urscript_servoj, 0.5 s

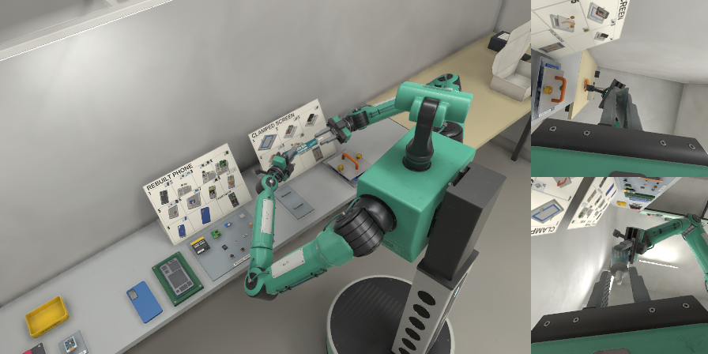R joints 76 67 -98 116 16 28 36, 530 -144 254, 25 97 -2, -91 23 -33, 30. L joints 37 33 -46 109 -68 30 -145, 565 -17 253, 21 -98 4, 2 5 100, 10. Torso joints 650. Base. Camera -288 865 1357, 54 -45 -71, -71 -70 -9
servoj([1.3298, 1.1689, -1.7090, 2.0299, 0.2814, 0.4816, 0.6336]) # right
rq_move(185) # right
servoj([0.6398, 0.5799, -0.8035, 1.8999, -1.1837, 0.5247, -2.5362]) # left
rq_move(232) # left
set_torso([0.650])
set_base([0.000, 0.000, 0.0000])

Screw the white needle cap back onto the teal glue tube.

servoj([1.4019, 1.2333, -1.7712, 2.0203, 0.1838, 0.5713, 0.7342]) # right
rq_move(182) # right
servoj([0.6381, 0.5790, -0.8017, 1.8996, -1.1813, 0.5251, -2.5386]) # left
rq_move(236) # left
